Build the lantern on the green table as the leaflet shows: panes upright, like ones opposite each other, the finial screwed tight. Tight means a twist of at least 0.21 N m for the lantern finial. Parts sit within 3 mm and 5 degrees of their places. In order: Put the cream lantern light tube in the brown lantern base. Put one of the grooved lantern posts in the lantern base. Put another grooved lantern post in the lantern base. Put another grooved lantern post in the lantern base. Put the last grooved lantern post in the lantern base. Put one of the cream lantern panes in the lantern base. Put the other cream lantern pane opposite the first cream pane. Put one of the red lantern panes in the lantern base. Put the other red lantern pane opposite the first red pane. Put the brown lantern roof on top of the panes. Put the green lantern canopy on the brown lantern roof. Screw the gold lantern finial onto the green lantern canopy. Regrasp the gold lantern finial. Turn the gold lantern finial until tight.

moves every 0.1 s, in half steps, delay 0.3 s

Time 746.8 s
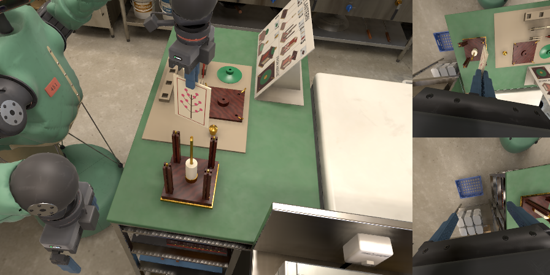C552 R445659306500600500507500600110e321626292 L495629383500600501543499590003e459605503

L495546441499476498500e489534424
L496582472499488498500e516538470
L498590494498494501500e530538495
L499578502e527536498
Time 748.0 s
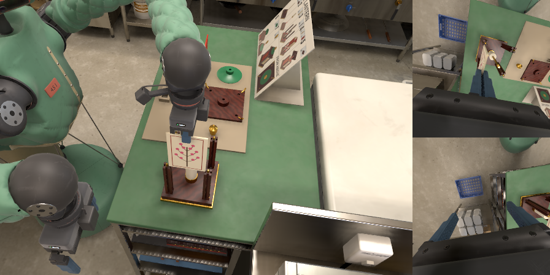C552 R445659306500600500507500600110e321626292 L493649361500600500515500599003e456612482

L499500502
L499502504
L497502505
hold
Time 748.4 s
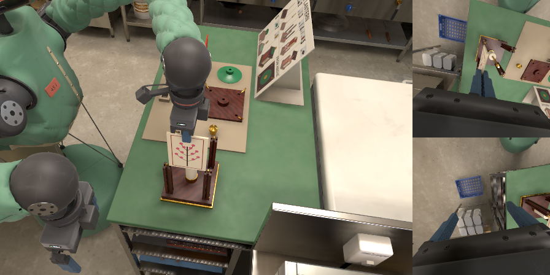C552 R445659306500600500507500600110e321626292 L493649361500600500515500599003e456612482

hold
hold
hold
L499502502
L497506503
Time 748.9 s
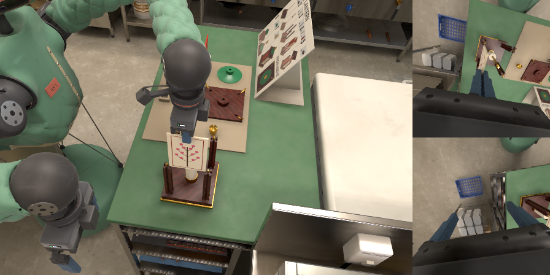C552 R445659306500600500507500600110e321626292 L493649361500600500515500599003e457613483

L497508503
L497506503
hold
hold
hold
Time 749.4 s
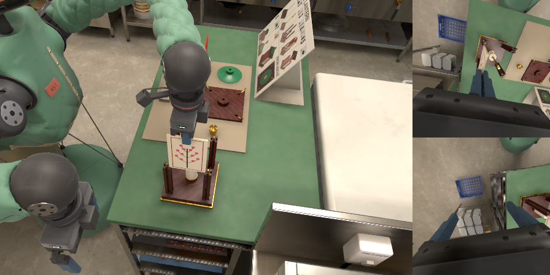C552 R445659306500600500507500600110e321626292 L493651361500600500515500599003e457613483

hold
L499510502
L499524502e506516484
L499544504e510522486
L497558505e518530490
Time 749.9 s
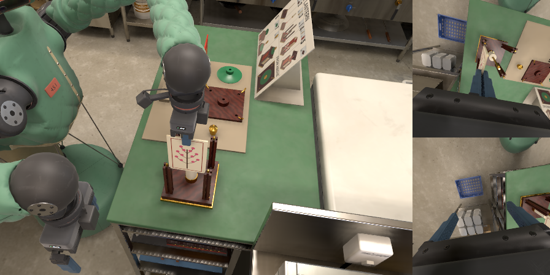C552 R445659306500600500507500600110e321626292 L493652361500600500515500599003e458613483

L497570503e522538489
L497570503e519536488
L497572503e519538488
L497568503e519536486
